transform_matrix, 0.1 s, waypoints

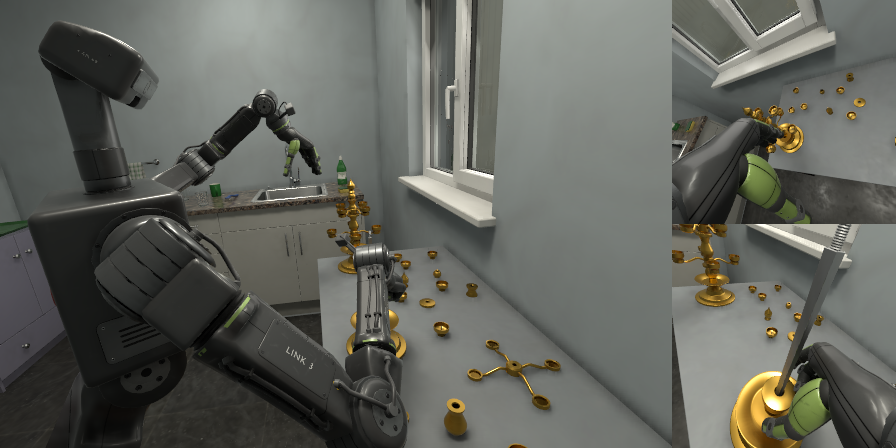R 507 -65 142, -4 42 -91, 99 11 1, 46, tips 15 5 125, 15 89 125, 6 43 71, -10 42 61, -22 39 56. L 528 256 449, -10 -3 -100, -100 -2 10, 96, tips 15 12 123, 21 -106 124, 4 -106 125, -13 -107 122, -28 -104 102. Base. Camera 5 -625 572, 56 78 -28, 80 -60 -8
right matrix: -0.099 0.994 -0.038 0.507 0.904 0.105 0.415 -0.065 0.417 0.007 -0.909 0.142; gripper: 0.046; thumb: 0.015 0.005 0.125; index: 0.015 0.089 0.125; middle: 0.006 0.043 0.071; ring: -0.010 0.042 0.061; little: -0.022 0.039 0.056
left matrix: 0.028 -0.995 -0.095 0.528 -0.999 -0.025 -0.030 0.256 0.028 0.096 -0.995 0.449; gripper: 0.096; thumb: 0.015 0.012 0.123; index: 0.021 -0.106 0.124; middle: 0.004 -0.106 0.125; ring: -0.013 -0.107 0.122; little: -0.028 -0.104 0.102
base: 0.000 0.000 0.000

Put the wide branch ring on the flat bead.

right matrix: -0.099 0.994 -0.037 0.508 0.904 0.105 0.415 -0.065 0.417 0.007 -0.909 0.142; middle: 0.006 0.043 0.074; ring: -0.010 0.039 0.064; little: -0.021 0.039 0.059
left matrix: 0.028 -0.995 -0.095 0.529 -0.999 -0.025 -0.029 0.256 0.026 0.096 -0.995 0.450
